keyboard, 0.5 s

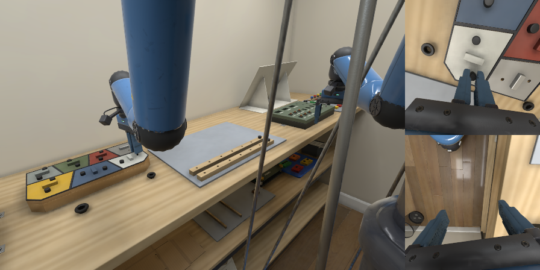R 471 276 731, 0 100 0, -78 0 62, 94. L -249 297 642, 0 100 0, -75 0 66, 13. Base. Camera 364, -2 38 93, 100 6 0

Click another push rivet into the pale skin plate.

L> f22 x12
